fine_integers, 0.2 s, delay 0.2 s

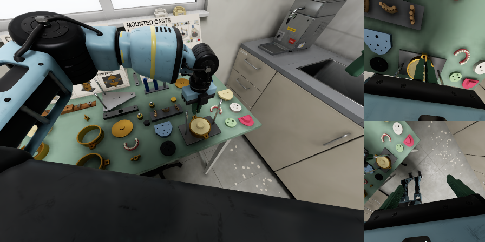R 394 -308 1234, 0 0 -100, 0 -100 0, 110. L 506 -1 959, 0 0 -100, 50 -87 0, 6. Base. Head 8 54. Camera 168 10 1341, 58 8 -81, 14 -99 0
39450,-30848,123357,-31401,0,-17,11000,50594,-110,95899,-30353,-8088,-66,564,0,0,0,1407,9408

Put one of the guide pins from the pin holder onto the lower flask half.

39462,-30846,123344,-31401,1,-12,11000,50572,30,95551,-30333,-8139,-63,39,-11,-5,1,1379,9404
